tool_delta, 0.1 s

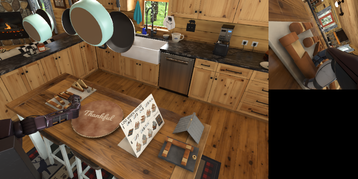R -634 1094 1331, 0 91 42, -85 -22 47, 39, tips 13 13 105, 20 65 105, 6 66 106, -8 34 55, -18 32 50. Base. Camera 2043, -1 58 82, 100 1 0

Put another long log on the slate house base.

R500500499500500500493t500505500i500495500m500494500r500500499l500500500 B500500500
